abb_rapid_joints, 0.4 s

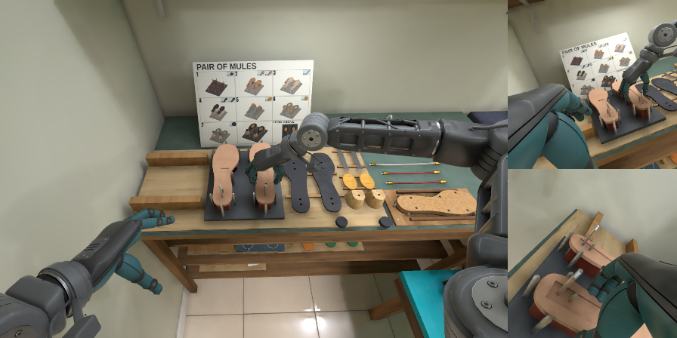R joints 59 89 -71 113 96 -42 -23, 477 -384 963, 4 -3 -100, 76 65 1, 48, tips 15 16 124, 24 80 125, 6 78 125, -11 43 56. L joints 36 7 -28 120 50 -93 19, 437 -51 1107, -14 -39 -91, -70 69 -18, 96, tips 15 12 123, 21 -106 124, 4 -106 125, -13 -107 122. Torso joints 362. Head -46 50. Camera 213 -56 1522, 44 -46 -77, -72 -69 0
T_ROB_R: MoveAbsJ [58.9,89.4,-71.1,113.5,96.0,-42.2,-23.0], vmax, fine, tool0;
T_ROB_R: g_MoveTo 48.4;
T_ROB_R: Set_thumb [15.1,15.6,124.5];
T_ROB_R: Set_index [23.8,79.5,125.2];
T_ROB_R: Set_middle [5.9,78.5,125.2];
T_ROB_R: Set_ring [-10.8,42.8,56.1];
T_ROB_L: MoveAbsJ [35.9,7.1,-28.2,120.2,49.9,-93.1,19.5], vmax, fine, tool0;
T_ROB_L: g_MoveTo 96.0;
T_ROB_L: Set_thumb [15.0,12.0,123.1];
T_ROB_L: Set_index [21.1,-105.7,124.2];
T_ROB_L: Set_middle [4.0,-106.2,125.3];
T_ROB_L: Set_ring [-12.5,-106.9,121.5];
Set_torso [362.1];
Set_head [-46.4,50.3];

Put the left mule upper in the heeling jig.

T_ROB_R: MoveAbsJ [58.5,89.4,-71.3,113.5,95.6,-41.6,-23.0], vmax, fine, tool0;
T_ROB_R: g_MoveTo 34.0;
T_ROB_R: Set_thumb [17.1,40.6,118.5];
T_ROB_R: Set_index [22.8,66.5,123.1];
T_ROB_R: Set_middle [5.9,66.5,122.2];
T_ROB_R: Set_ring [-10.8,42.9,56.1];
Set_head [-46.3,50.3];
